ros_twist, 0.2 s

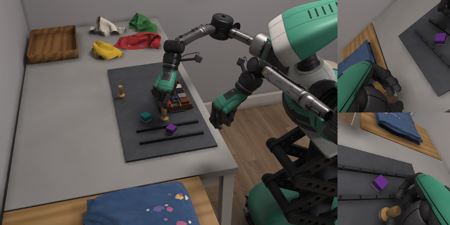R 587 -157 879, 1 1 -100, 56 83 1, 21, tips 16 22 106, 16 73 108, 6 44 71, -10 41 63, -21 39 57. L 463 94 943, -2 0 -100, -100 0 2, 15, tips 15 -32 125, 24 -62 126, 6 -62 125, -10 -40 66, -21 -39 59. Base. Camera 860 1093 1721, -17 -81 -56, -97 24 -4

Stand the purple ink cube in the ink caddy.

right_twist: {linear: {x: 0.032, y: 0.151, z: -0.017}, angular: {x: -0.01, y: 0.02, z: -0.51}}
right_gripper: {position: 0.024}
right_thumb: {thumb_x: 0.000, thumb_y: -0.037, thumb_z: 0.003}
right_index: {index_x: -0.002, index_y: 0.027, index_z: 0.002}
right_middle: {middle_x: 0.000, middle_y: 0.000, middle_z: 0.018}
right_ring: {ring_x: 0.000, ring_y: 0.003, ring_z: 0.015}
right_little: {little_x: 0.000, little_y: 0.000, little_z: 0.012}
left_twist: {linear: {x: 0.000, y: 0.000, z: 0.000}, angular: {x: 0.00, y: 0.00, z: 0.00}}
left_gripper: {position: 0.016}
left_thumb: {thumb_x: 0.000, thumb_y: 0.000, thumb_z: 0.000}
left_index: {index_x: 0.000, index_y: 0.000, index_z: 0.000}
left_middle: {middle_x: 0.000, middle_y: 0.000, middle_z: 0.000}
left_ring: {ring_x: 0.000, ring_y: 0.000, ring_z: 0.000}
left_little: {little_x: 0.000, little_y: 0.000, little_z: 0.000}
cmd_vel: {linear: {x: 0.000, y: 0.000}, angular: {z: 0.00}}
